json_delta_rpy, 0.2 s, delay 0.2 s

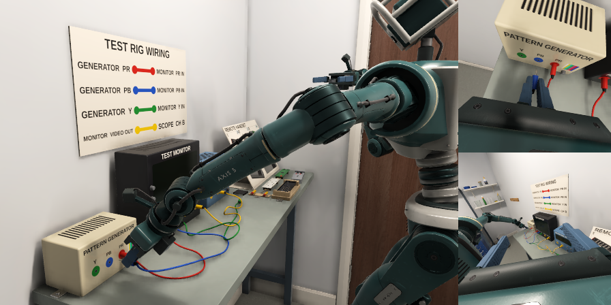R 380 -169 466, 28 96 -7, 96 -28 0, 110. L 425 700 63, 60 20 -77, 32 -95 1, 11. Base. Camera -154 1065 427, 63 -75 -19, -77 -64 1

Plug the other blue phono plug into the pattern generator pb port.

{"left": {"position": {"x": 2.9, "y": 0.7, "z": -2.8}, "grip": 0.00}}
